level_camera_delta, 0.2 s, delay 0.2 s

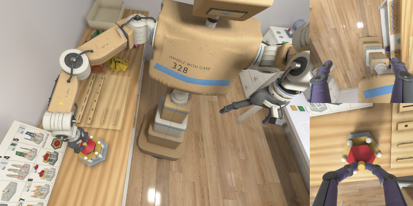R -292 784 194, 0 100 0, 23 0 97, 12, tips 0 -14 146, 0 14 147. L 349 439 216, 0 100 0, -97 0 23, 126, tips 0 75 146, 0 -74 147. Base. Camera 972, 7 86 50, 100 -8 0

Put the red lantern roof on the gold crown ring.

R501503498504499501489t500514494i500480491 L500500500500500500500 B500500500
